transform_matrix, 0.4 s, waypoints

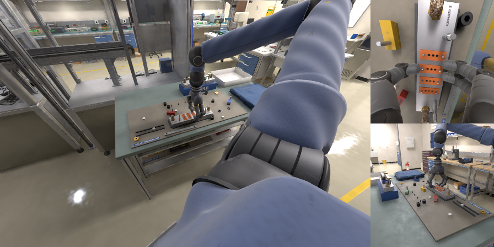R 493 -589 45, 0 0 -100, -92 40 0, 45, tips 0 -37 161, 15 29 159, -15 32 160. Base. Head -48 44. Camera 108 -70 586, 48 -53 -70, -74 -67 0
matrix: -0.403 -0.915 -0.001 0.493 -0.915 0.403 0.000 -0.589 0.000 0.001 -1.000 0.045; gripper: 0.045; thumb: 0.000 -0.037 0.161; index: 0.015 0.029 0.159; middle: -0.015 0.032 0.160
base: 0.000 0.000 0.000
head: -0.839 0.766

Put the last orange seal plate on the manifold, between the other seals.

gripper: 0.057; thumb: 0.000 -0.043 0.168; index: 0.015 0.036 0.163; middle: -0.015 0.038 0.166
head: -0.838 0.766
